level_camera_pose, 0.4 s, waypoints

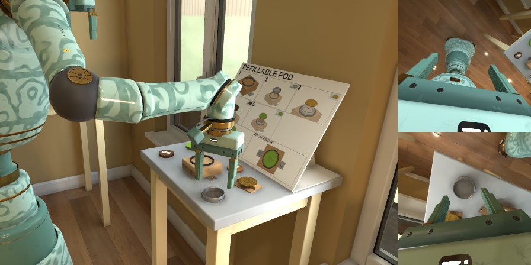R 49 355 665, -1 100 0, -91 -1 42, 69. L -402 64 1121, 0 100 0, 86 0 -51, 110. Base. Camera 403, 1 34 94, 100 -3 0
R512589416499600500409499542069 L400516530500600500586500449110 B500500500

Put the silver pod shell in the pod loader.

R512596415499600500409499541069
